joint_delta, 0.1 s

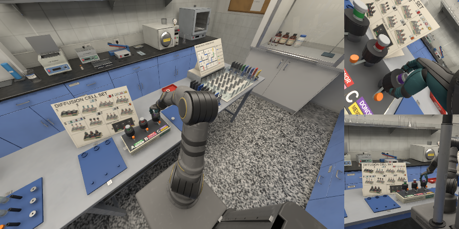R joints 56 19 33 113 30 24 -66, 487 -127 124, -1 -2 -100, 97 24 -1, 46, tips 14 10 105, 18 70 106, 3 69 105. Torso joints 575. Base. Camera 2 110 697, 54 -42 -73, -61 -79 0

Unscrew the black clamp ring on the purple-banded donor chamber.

R546634552341424737257485t499519497i499486498m500493499 B500500500
